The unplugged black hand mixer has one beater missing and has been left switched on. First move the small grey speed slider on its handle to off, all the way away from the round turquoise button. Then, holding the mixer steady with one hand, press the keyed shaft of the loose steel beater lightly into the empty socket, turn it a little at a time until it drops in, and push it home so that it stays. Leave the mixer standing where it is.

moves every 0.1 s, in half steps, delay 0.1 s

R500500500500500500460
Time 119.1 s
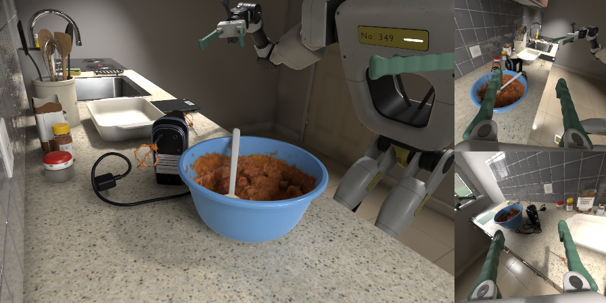C524 R495519511475529408406514530124e553541628 L566513383425522562565504576124e688535339

R496508502504496500460
R487522507508492501460
R477538511516486504460
R470554515522478505460
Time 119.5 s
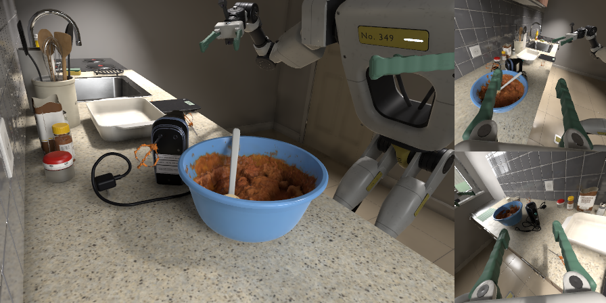C524 R493523512480534408404511525087e551537629 L566513383425522562565504576124e688535339

R466560518526474505471
R464562518528474505500
R464560518525476507500
R466558518523478507500
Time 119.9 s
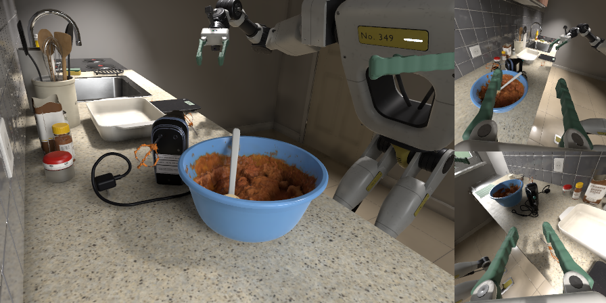C524 R486535516494549413401504509058e545522631 L566513383425522562565504576124e688535339

R468556518524480505500
R468552518524480505500
R470552519523480507500e460374461
R468556518523480507500e452398442
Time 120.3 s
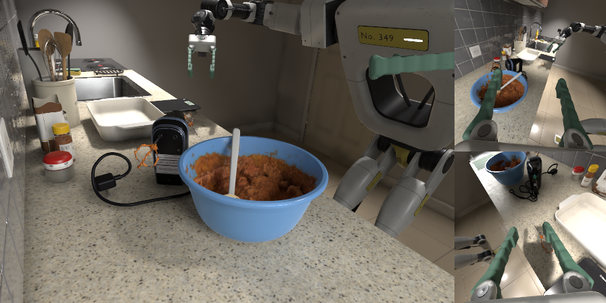C524 R479547520505563423400500493058e537493629 L566513383425522562565504576124e688535339

R464560518526478505500e444412427
R461562520528476505500
R461564520527476507500
R462566518525476507500
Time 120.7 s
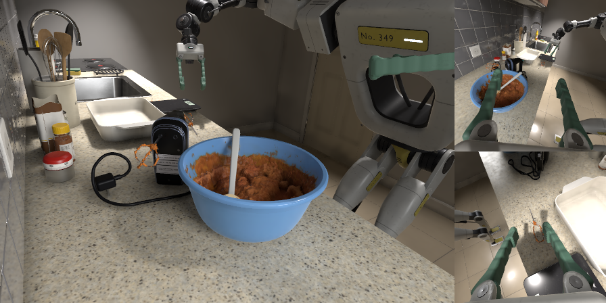C524 R471560524515577438403499475058e525474613 L566513383425522562564504576124e688535339

R468570512525476507500
R482562500518484504500
R495548487508494503500
R503530488
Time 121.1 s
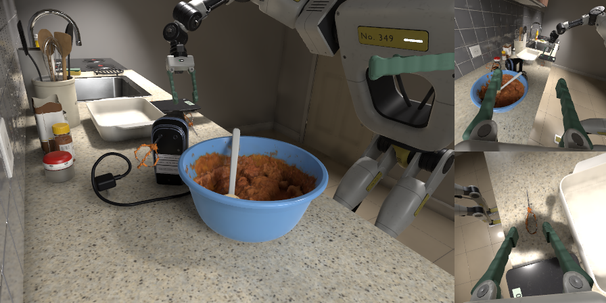C524 R466574525521585452408501461058e514468594 L566513382425522562565504576124e688535339

R505512494
hold
R500500500
hold
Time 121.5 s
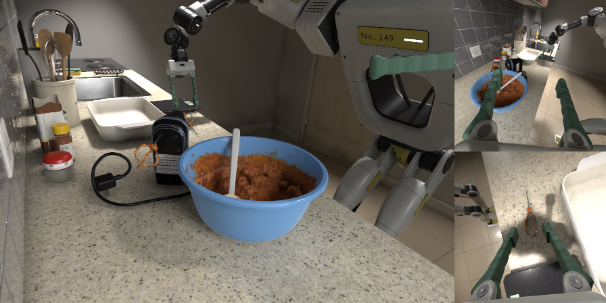C524 R466576524520586453408500461058e513470593 L566513383425522562565504576124e688535339

hold
R503510494
R503522488
R506532483
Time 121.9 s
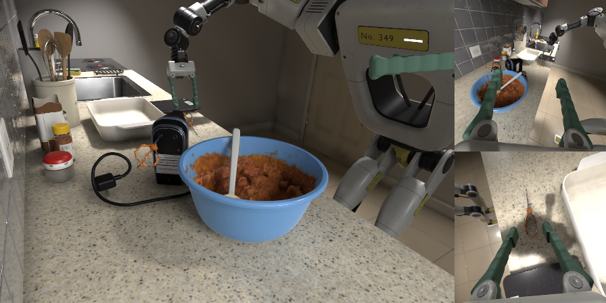C524 R467578523520586453408500462058e513470593 L566513383425522562565504576124e688535339

R506536479
R506534481
R504528486
R503522488
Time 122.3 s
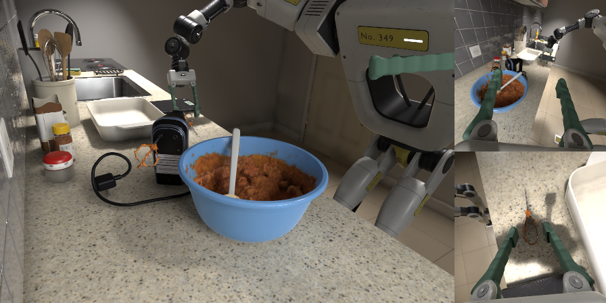C524 R468586519520586453408500461058e510474589 L566513383425522562565504576124e688535339

R503516490
R503510494
hold
hold
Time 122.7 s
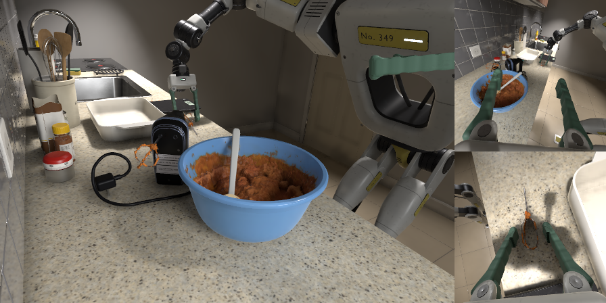C524 R469588517520586453408500462058e509476589 L566513383425522562565504576124e688535339

hold
R500500500500502500461 L500500500500500500460
L500500500500500500460
L500500500500500500460
hold
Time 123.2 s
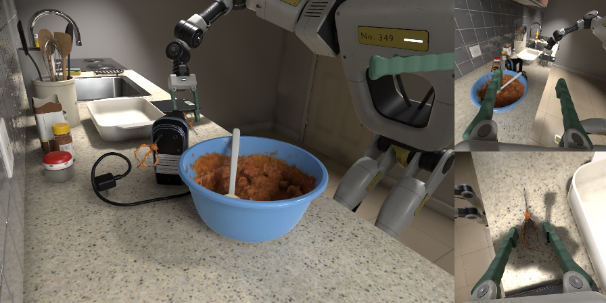C524 R469588517520586452407500462055e509476589 L566513383425522562565504576120e688535339

L500500500500500500460
L500500500500500500460
L500500500500500500460
L500500500500500500460
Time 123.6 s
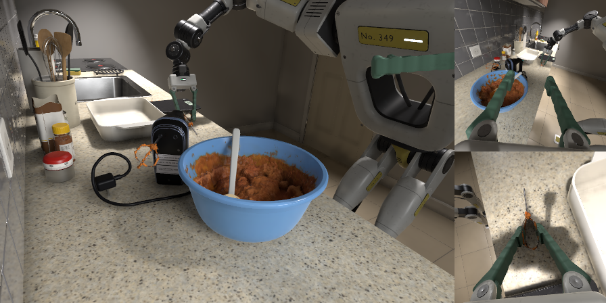C524 R469588517519586452407500462024e509476589 L566513383425522562565504576058e688535339

R500500500500500500494 L500500500500500500470
hold
hold
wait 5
R502490498 L498502504500500498500
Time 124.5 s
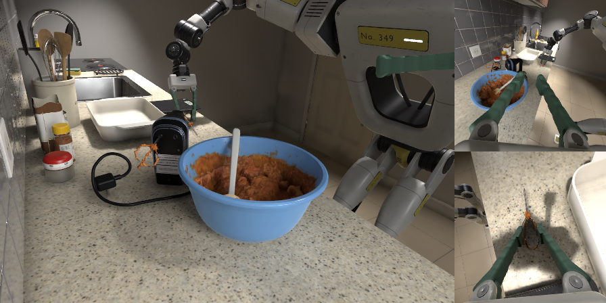C524 R469588517519586452407500462024e509476589 L566513383425522562565504576028e688535339

R505470493 L490504513499500494500
R508444483 L483508522497498490500
R513422475500498500500e517462510 L476512531496498483500
R520412464498492504500 L474514537496498481500
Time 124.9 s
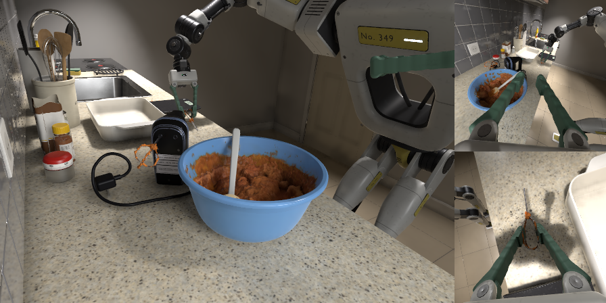C524 R470582515519586452407500463024e511472590 L564514385426526562564502577028e685534338

R528418451493486509500 L471514539496496481500
R533434439490480513500 L471514539496496481500
R536450436488476517500 L471514539496498479500
R536462436486474518500 L471514539496498479500
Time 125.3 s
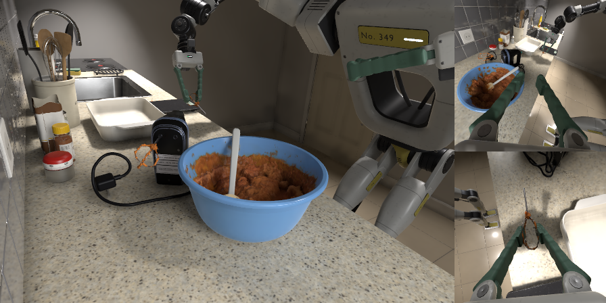C524 R475565505518585450411492454024e515463591 L558517393429538559563495578028e671531335

R533468437486474518500 L471514539496498481500e434466494
R533470439486474518500 L471514539496496481500e438454495
R535470438486474520500 L471512539496496481500e440450497
R533470437486474520500 L473514539496498481500e437450501
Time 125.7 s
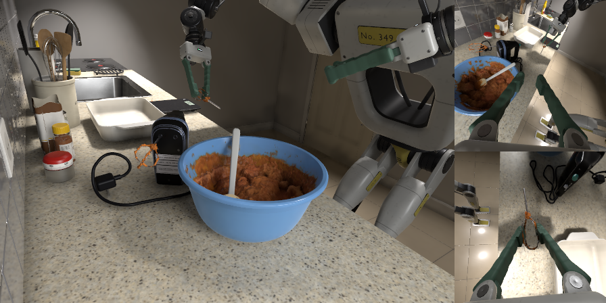C524 R483558492516582446424475440024e516460590 L552520402434549557560488579028e656525334

R533470437486474518500 L473514539496498479500e439452503
R533472437486474518500 L472514537496498479500e437450507
R535470438486474520500 L472512537494496481500e438448511
R535470440486474518500 L473514539496496481500e442448513
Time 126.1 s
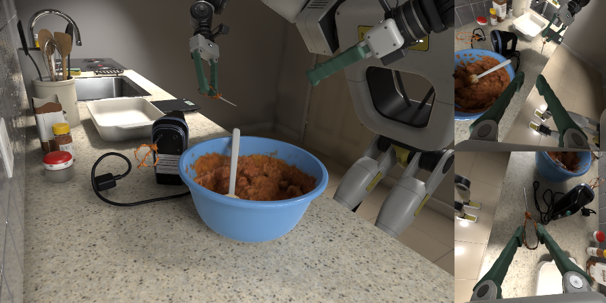C524 R491551477515579440445457429024e515456584 L545523411443561555556480581028e640511335

R535468438484474518500 L473512541496498481500e442446517
R533472437486476518500 L473514539496498481500e441448521
R533470437486476520500 L471512539496496481500e445446524
R535472440486474520500 L471514539496496481500e444446528
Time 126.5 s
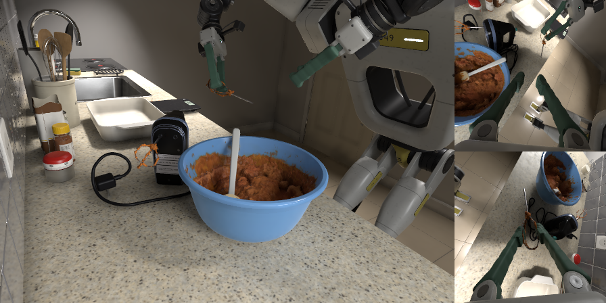C524 R498545465516575436463444426024e515454580 L540526419450569552552476582028e630503338

R535470440486474518500 L471512539496498481500e442446534
R535470440486474518500 L473512539496498481500e446444536
R535470438486474518500 L474512537496498481500e451446539
R530474445488478517500 L476512531496498483500e453454537
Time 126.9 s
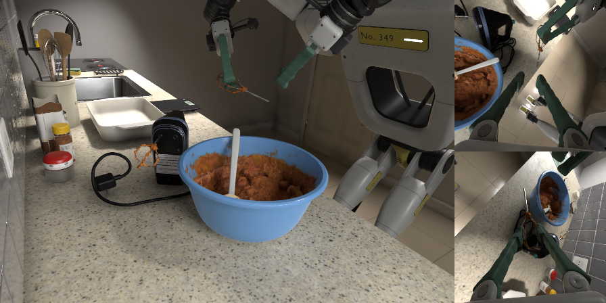C524 R507538450519570431490432428024e514451570 L533529428461578549546470584028e615488347

R521480460490484513500 L481508524497498488500e466466530
R513488475493490507500 L490504517499498494500e482478516
R508492487496494504500 L495500507498498498500e495480507
L500502502e500488502
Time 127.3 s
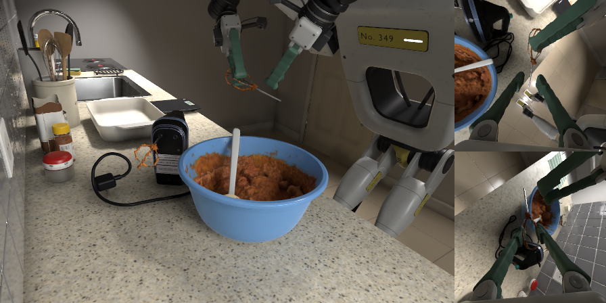C524 R511534442520568429503427431024e514450566 L529531433467582547542468585028e611483352

Le502494500
hold
hold
hold
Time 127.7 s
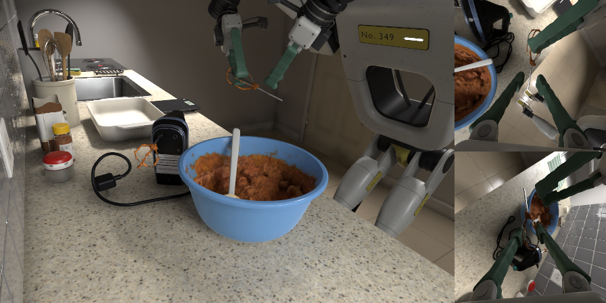C524 R511534442521567429504427432024e513449566 L529531433467582547542468585028e611481352

L495508507
L490520513502500500500
L488530519
L488534519500498500500
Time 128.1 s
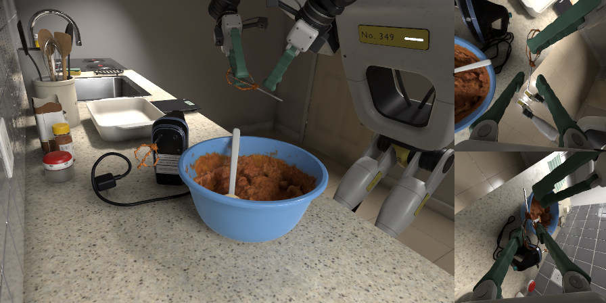C524 R511534442521567429504427432024e513449566 L528533434467582547542468585028e609483353

L488530519500498500500
L490524515
L495514509
hold
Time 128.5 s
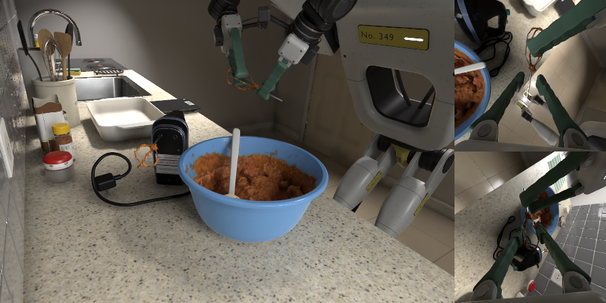C524 R511534442521567429504427432024e513449566 L525540438467582547541467585028e606487355

hold
hold
L500500500500500500472
hold
hold
